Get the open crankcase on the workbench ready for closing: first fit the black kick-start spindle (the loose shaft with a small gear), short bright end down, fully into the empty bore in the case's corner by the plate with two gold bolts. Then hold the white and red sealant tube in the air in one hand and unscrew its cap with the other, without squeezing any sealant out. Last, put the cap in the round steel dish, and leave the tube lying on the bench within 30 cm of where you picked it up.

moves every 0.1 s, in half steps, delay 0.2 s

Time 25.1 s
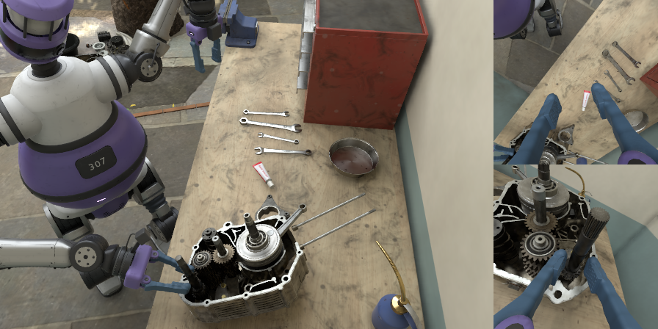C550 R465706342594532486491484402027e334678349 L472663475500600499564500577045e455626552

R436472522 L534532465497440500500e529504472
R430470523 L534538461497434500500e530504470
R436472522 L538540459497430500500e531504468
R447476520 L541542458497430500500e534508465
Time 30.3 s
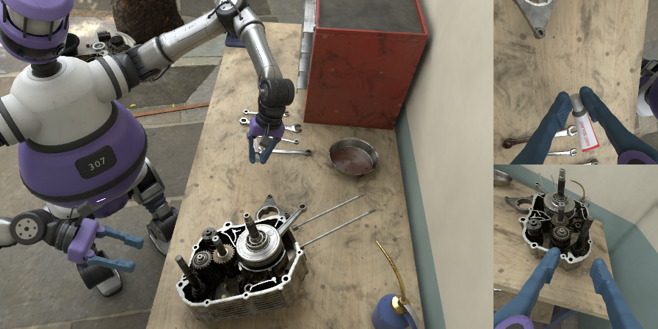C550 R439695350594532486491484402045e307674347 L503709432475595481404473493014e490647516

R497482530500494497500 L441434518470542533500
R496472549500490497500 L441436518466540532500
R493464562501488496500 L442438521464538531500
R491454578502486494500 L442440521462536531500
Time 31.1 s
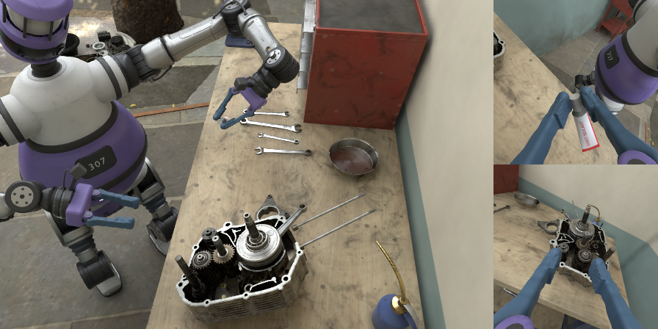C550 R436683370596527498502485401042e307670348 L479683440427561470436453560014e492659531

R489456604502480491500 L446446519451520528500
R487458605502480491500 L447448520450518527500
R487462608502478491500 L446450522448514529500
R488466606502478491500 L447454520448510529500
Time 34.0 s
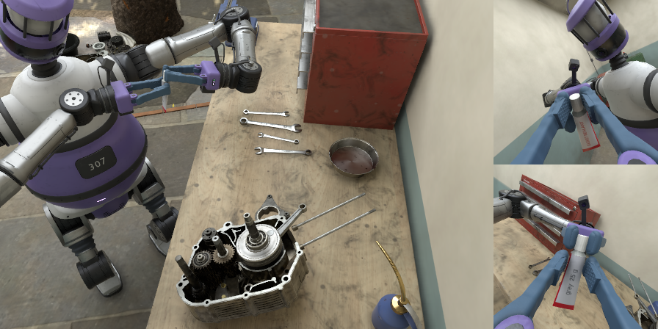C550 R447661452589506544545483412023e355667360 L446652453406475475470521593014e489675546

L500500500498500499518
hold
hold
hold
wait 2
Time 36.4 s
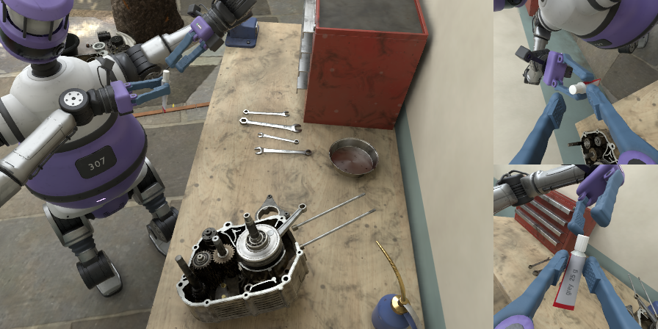C550 R447661452589506544545483412023e355667360 L452649456430562465536573558032e487659542

L491496498492524447500
L491496498495522454500
L493496500499522462500
L496498499501518468500
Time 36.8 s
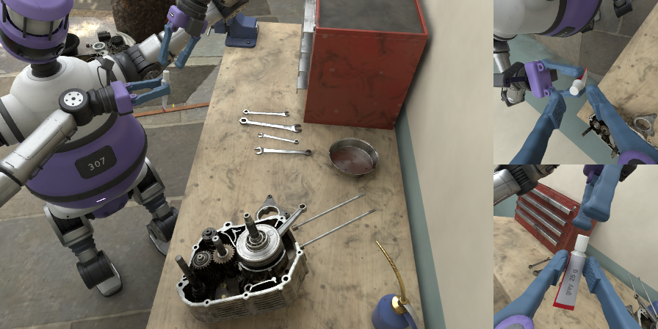C550 R447661452589506544545483412023e356667360 L450648456459585468575552541032e484647537

L497500498499514474500
L496500499499510482500
L497498500500506487500
L498498499500504493500
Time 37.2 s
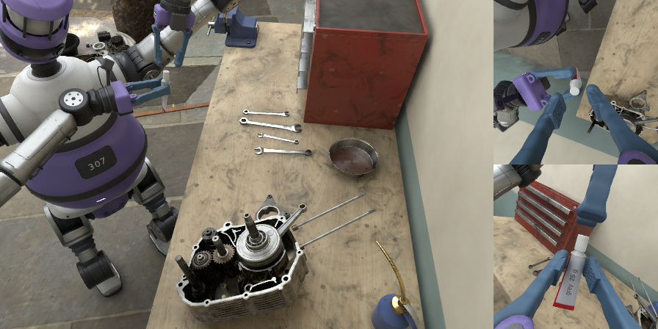C550 R447661452589506544545483412023e355667360 L449647456477593472591531529032e481641534

hold
hold
hold
L498514496
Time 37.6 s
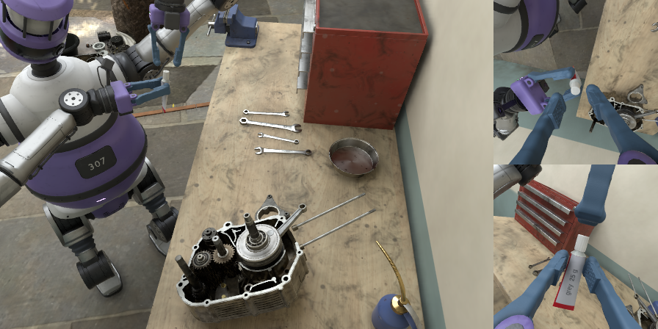C550 R447661452589506544545483412023e355667360 L449647455482595473593525526032e481639533

L496524492500500503500
L496526492
L495524494
L495522494
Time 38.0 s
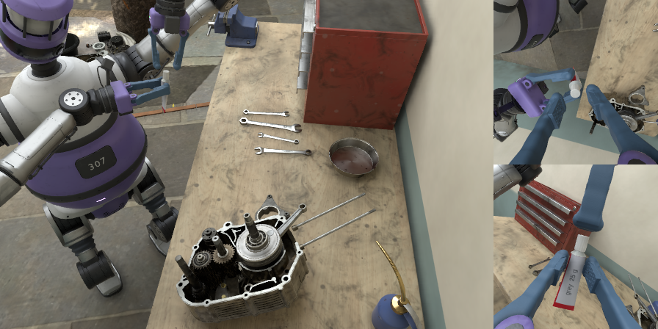C550 R447661452589506544545483412023e355667360 L448649454482594473593526526032e481640533

L496518495
L500510497
L500504500
hold
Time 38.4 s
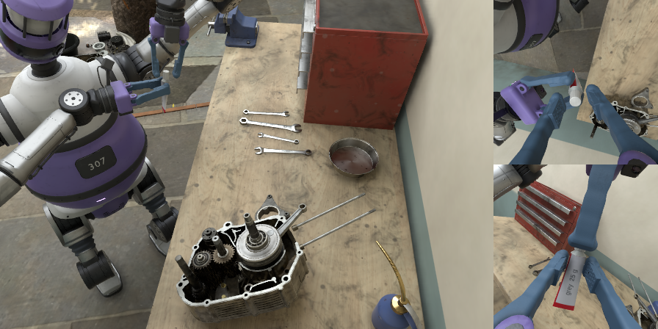C550 R447661452589506544545483412023e355667360 L447654453481594473593526526032e482641534

L500500500502500501468
hold
L500500500500500500500
hold
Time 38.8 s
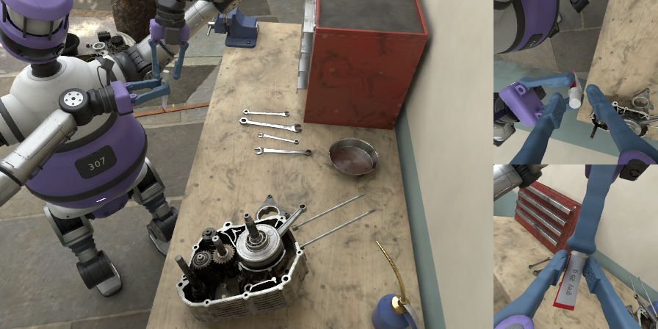C550 R447661452589506544545483412023e355667360 L447655453481594473593526526032e482641534

L498500499500496500500
L498500499505476506500e501500498
L500500500511450516500
L500500500515424524500
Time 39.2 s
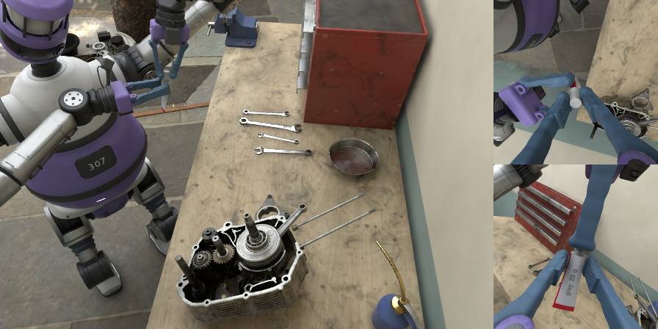C550 R447661452589506544545483412023e355667360 L447655453481595473593526527013e482641534

L500500500518406526500
L500498500520398527500
L498500499520396530500e483486512
L500500500520396530500
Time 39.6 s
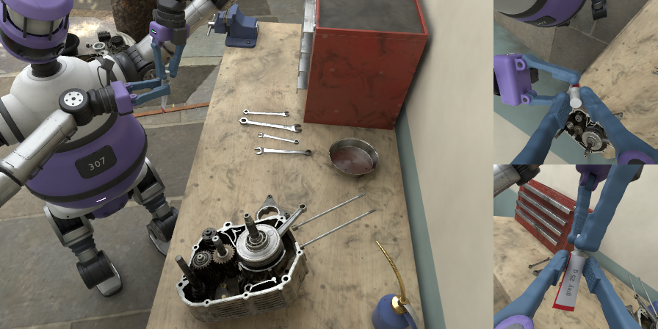C550 R447661452589507544545483412023e355667360 L447655453481595474561533572013e480639536

L500500500521396528500
L500498500521396528500
L500500500520398527500
L501500498518398529500e478484513
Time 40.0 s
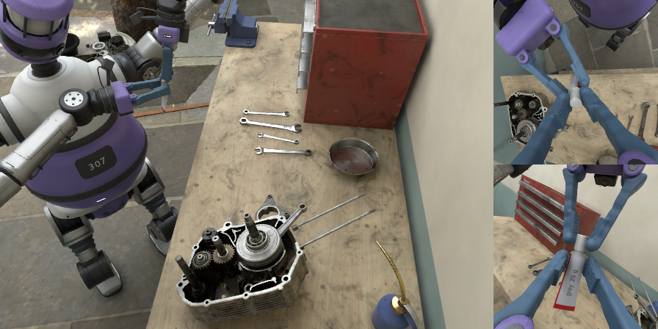C550 R447661452589507544545483412022e355667360 L447655453481595474484523596013e475635539

L501500498520396530500
L501500498521396528500
L500500500520396527500
L500500500520396527500
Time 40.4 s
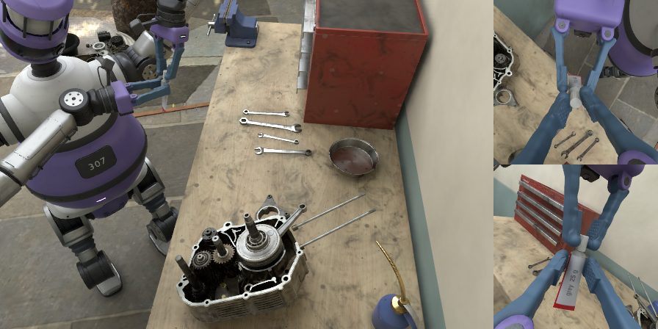C550 R447661452590506544544483412022e355667360 L447655453480594474424502565013e470631542

L500500500521396528500
L501500498521398528500e472484504
L501500498521398528500e490494500
L503500500521396528500e498498499
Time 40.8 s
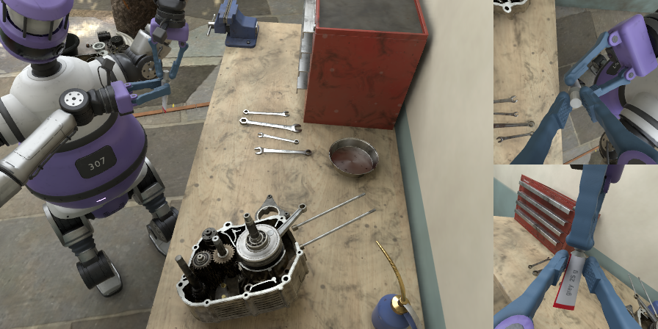C550 R447661452590507544545483412022e356667360 L447655453480594473405475481013e460625545

L502500501521396528500e503500500
L500502500521396528500e497500500
L502502501521398528500e497498500
L502500501521398528500e501500498
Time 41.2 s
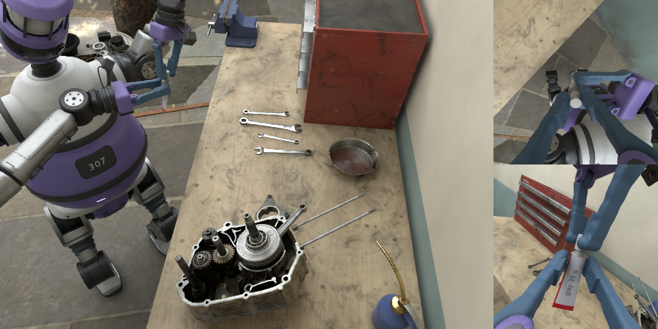C550 R447661452590506544545483412022e356667360 L447654453480594473454467417013e459624545

L500500500521400528500e501500498
L500502500518418523500e497498498
L500500500514442515500e501500498
L500500500507470508500
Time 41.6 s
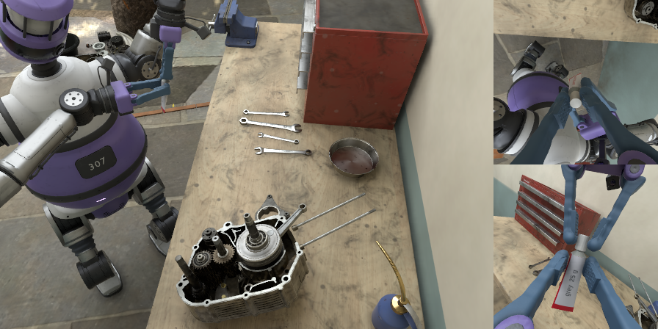C550 R447661452589507544545483412022e356667360 L447654453481594473532480407013e459624545

hold
hold
hold
L500502500500500500511
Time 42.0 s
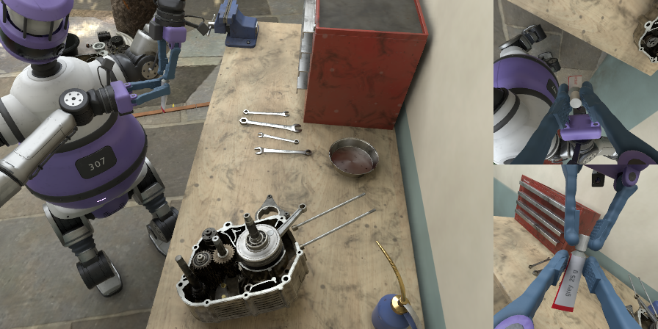C550 R447661452589507544545483412022e355667360 L447654453481594473557488419013e459624545

hold
hold
hold
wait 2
L500498500498514496500
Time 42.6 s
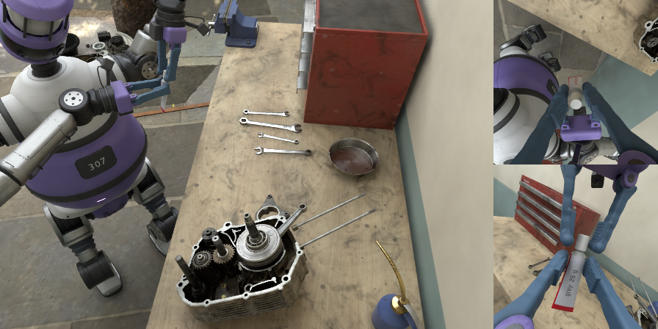C550 R447661452589506544545483412022e355667360 L447655453481594473557489419025e459624545

L500500500493538490500
L500500500486564482500
L500500500484586475500e541526488
L500500500480598473500
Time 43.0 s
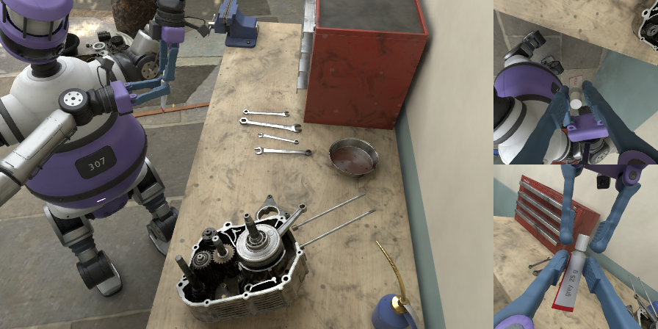C550 R446661452589506544545483412022e355667360 L447655453481594473539483410025e461625545

L501500498479602472500
L500500500479604472500
L499500502480604470500
L500500500480602470500e532524484
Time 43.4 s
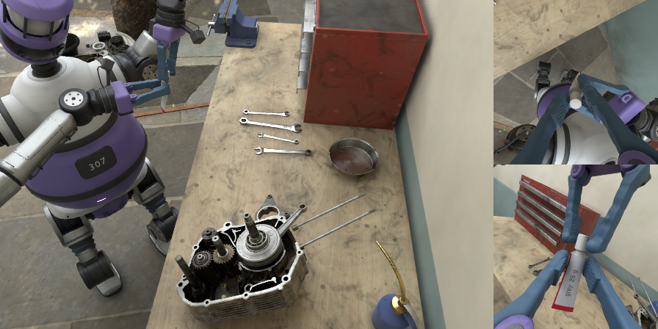C550 R447661452589507544545483412022e355667360 L447655453481594473464468412025e469631542

L500500500479602472500
L501502498479604472500
L500502500480604470500
L498500499479604472500
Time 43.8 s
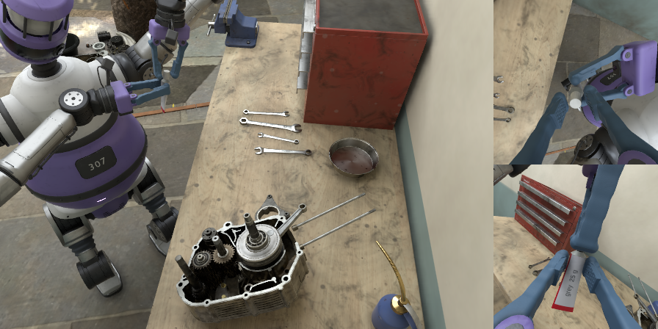C550 R447661452589507544545483412022e355667360 L447655453481594473408473470025e476636539

L500500500479604472500e522518484
L500500500480602470500
L500500500480602470500
L500500500479604472500e518518483
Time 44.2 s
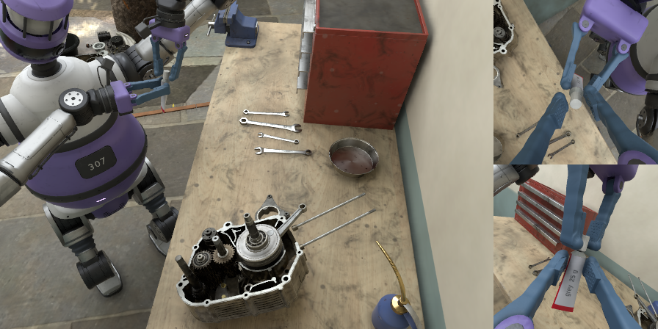C550 R447661452589506544545483412022e355667360 L447655453481594473412496548025e480639536

L500500500480604473500
L500500500482602471500
L500500500480602470500e514514485
L500500500479604472500
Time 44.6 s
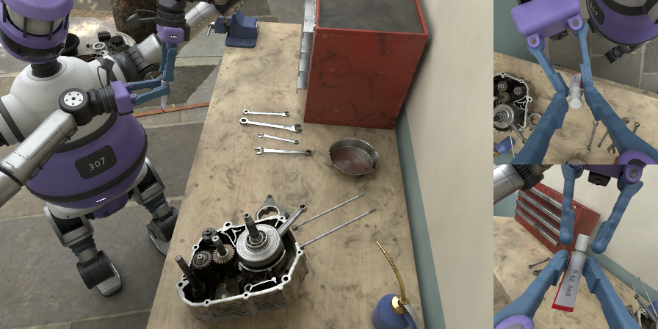C550 R447661452589507544545483412022e355667360 L447655453481594473473521594025e483643532

L500500500479604472500
L500500500479602472500e512514484
L500500500480602470500
L500500500482592474500
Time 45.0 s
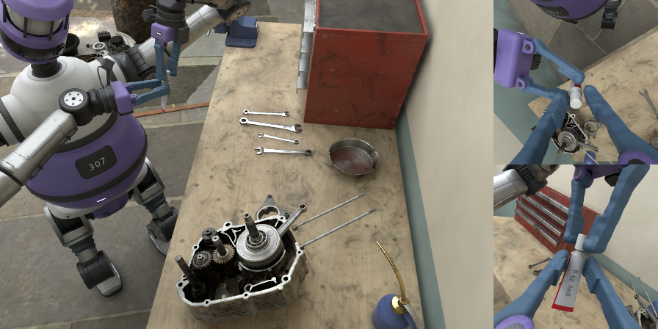C550 R447661452589507544545483412022e355667360 L447655453481594473552533579025e486645530

L498500499486570479500
L500500500491544488500
L500500500496518495500
hold
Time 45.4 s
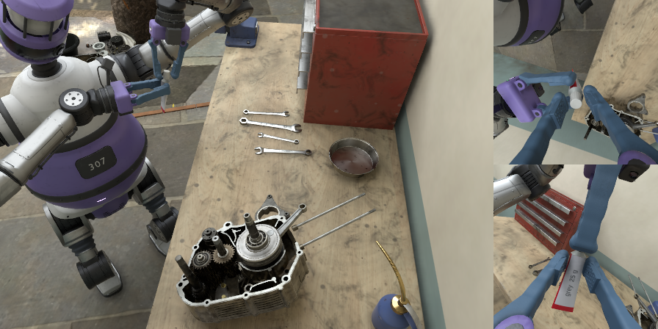C550 R447661452589506544545483412022e355667360 L447655453481594473592527530025e488648527

hold
L500500500500500500476
hold
hold
hold
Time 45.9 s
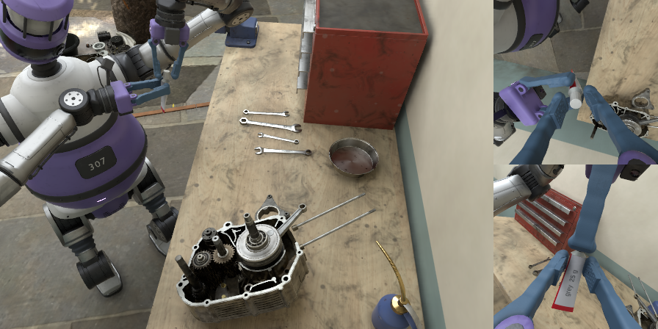C550 R447661452589506544545483412022e355667360 L447655453481594473593526526025e488648527

hold
hold
L500500500502486504500e502502497
L500500500507462510500
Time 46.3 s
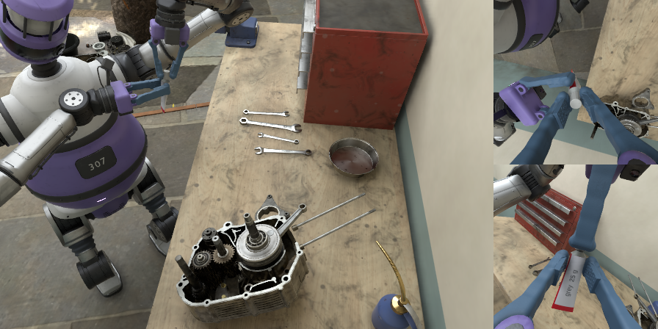C550 R447661452589506544545483412022e355667360 L447655453481594473593526526013e488648527

L500500500514436518500
L500500500518414526500
L500500500520402527500e490490513
L500500500521398528500
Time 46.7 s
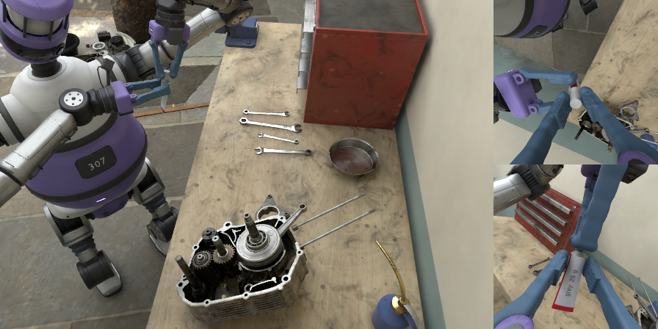C550 R447661452589507544545483412022e355667360 L447655453481595473580531551013e488647527

L500500500520396530500
L500500500518396529500e489488514
L500500500520396527500
L500500500521396528500
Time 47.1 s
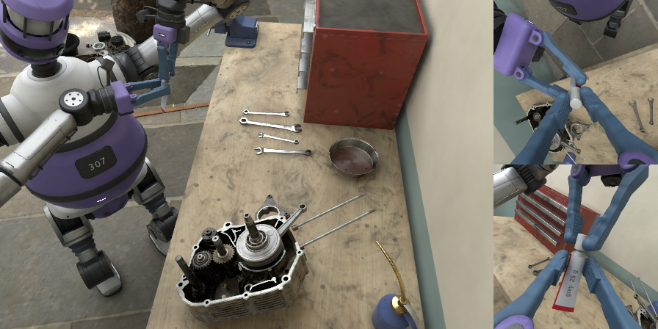C550 R447661452589506544545483412022e355667360 L447655453481595474514529595013e485644531

L500500500520396530500e486488512
L501500498518396529500
L501500498520396527500
L501500498521398528500e483484512
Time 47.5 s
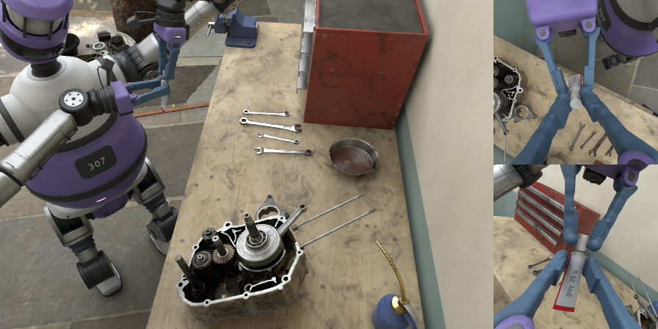C550 R447661452590506544545483412022e356667360 L447655453481595474438509578013e482641534

L500500500521396528500
L501500498520396527500
L500500500520396527500e480484513
L500500500521396528500
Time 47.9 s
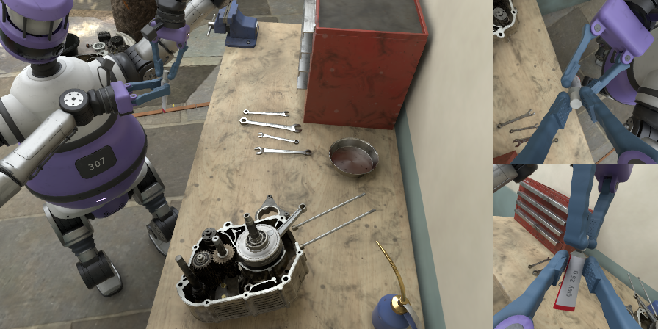C550 R447661452590506544544483412022e356667360 L447655453480594474402482511013e478638537

L503502500521396528500
L503500500521398528500e475480514
L500500500521398528500
L500502500522396527500
